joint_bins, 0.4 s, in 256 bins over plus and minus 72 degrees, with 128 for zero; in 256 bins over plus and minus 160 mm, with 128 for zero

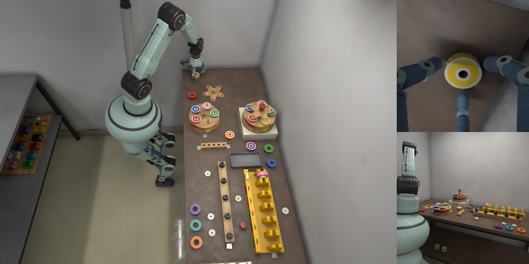R joints -47 33 112 -12 30 -16, 294 339 28, 0 -1 -100, 30 95 -1, 61, tips 0 -39 146, 34 19 146, -33 19 146. Torso joints 270. Base. Camera 242 -947 1290, 3 54 -84, 100 -5 0

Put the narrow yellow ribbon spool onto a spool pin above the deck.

128 130 128 127 126 128 110 128 128 128 128 128 128 128 128 128 128 128 128 128
